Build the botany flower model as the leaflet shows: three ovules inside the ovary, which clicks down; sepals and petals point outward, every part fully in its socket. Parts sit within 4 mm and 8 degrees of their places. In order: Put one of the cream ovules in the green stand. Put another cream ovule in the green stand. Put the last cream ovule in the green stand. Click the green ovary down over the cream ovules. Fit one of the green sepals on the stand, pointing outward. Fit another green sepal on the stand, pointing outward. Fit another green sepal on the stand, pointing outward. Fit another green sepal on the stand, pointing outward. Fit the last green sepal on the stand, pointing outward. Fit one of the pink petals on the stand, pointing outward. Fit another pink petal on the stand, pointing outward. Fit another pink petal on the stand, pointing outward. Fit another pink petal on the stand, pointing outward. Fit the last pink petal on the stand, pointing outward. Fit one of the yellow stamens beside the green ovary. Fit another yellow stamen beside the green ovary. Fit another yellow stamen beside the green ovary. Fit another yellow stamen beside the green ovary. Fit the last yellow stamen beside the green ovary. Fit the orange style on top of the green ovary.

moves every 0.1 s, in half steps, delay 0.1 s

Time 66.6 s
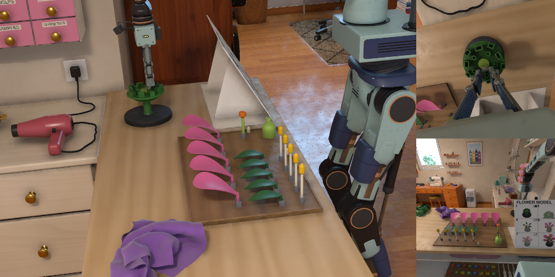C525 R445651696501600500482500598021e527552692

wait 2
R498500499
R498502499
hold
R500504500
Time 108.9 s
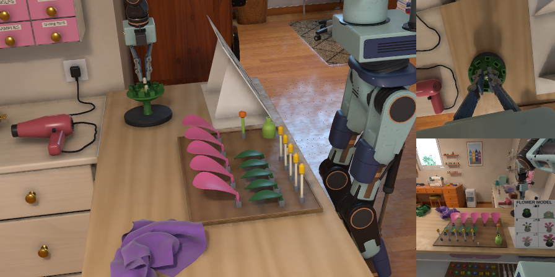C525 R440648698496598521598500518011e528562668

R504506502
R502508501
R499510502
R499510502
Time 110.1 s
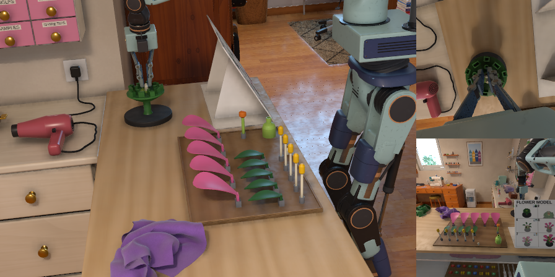C525 R441653699496598521598500518011e528564668

hold
R500504500501500498510
R500504500501500498505
hold
hold
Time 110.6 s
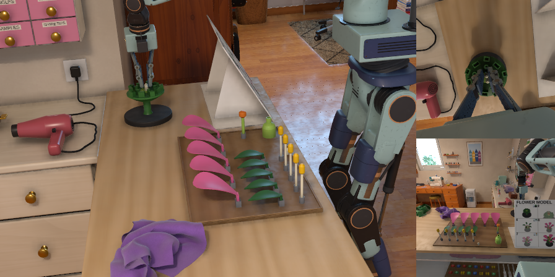C525 R441653698497598521598499518016e527565668

R500490500e505496493
R500470500e506486492
R511450481499494502506e513458471
R528444451500488500500e532436442
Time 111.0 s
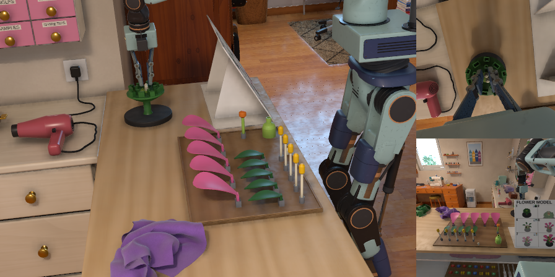C525 R441649698497598521598500518016e529560665

R546456420500480500500e545432417
R558476403500472500500
R569492399501466498500
R575498400499460497500
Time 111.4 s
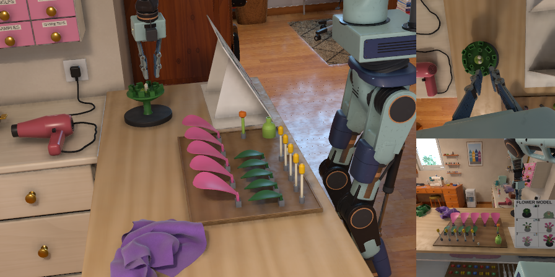C525 R450641684493598519595501532022e537549651

R578502403499456497500
R583502406499454497500
R586502409501452498500
R587502412501450498500e574448467
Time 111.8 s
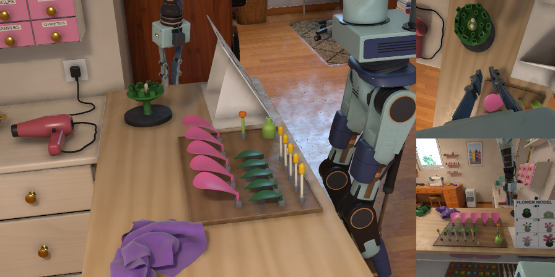C525 R469641660487598515577500564022e558531636

R592502416499450497500e572450475
R594502421499452497500e569448487
R598502423500452496500
R600502426502452496500
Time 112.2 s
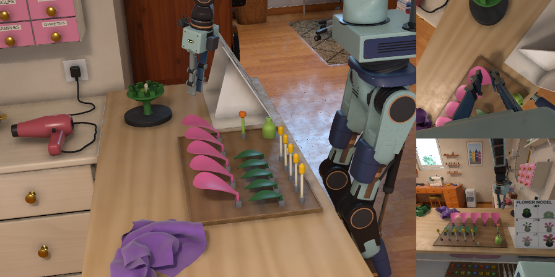C525 R486642644483598510551500586022e570522632

R604502428501454498500
R606500433499458497500
R608502438499460497500
R606502442501464498500
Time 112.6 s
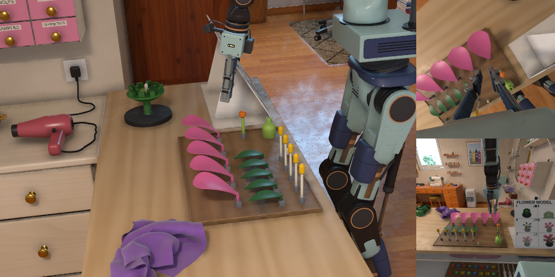C525 R511642626481598503515500599022e588510634

R605504446501468498500
R601506449499472497500
R588512460499480497500
R570516470501486498500
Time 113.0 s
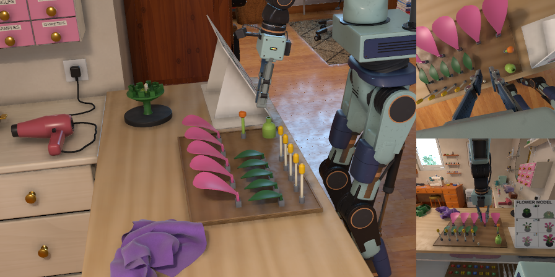C525 R531643616481598499494500600022e597506635

R554520478501490498500
R532522486501494498500
R516520494
R505516498
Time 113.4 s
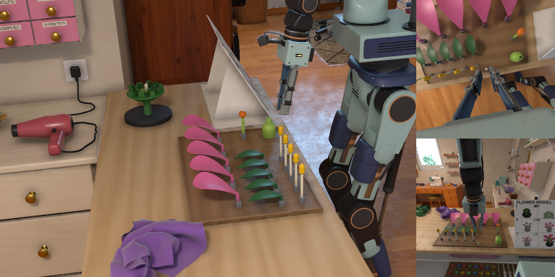C525 R543647611482598499486499599022e602506634

R500512500
R500508500
R500506500
R500504500
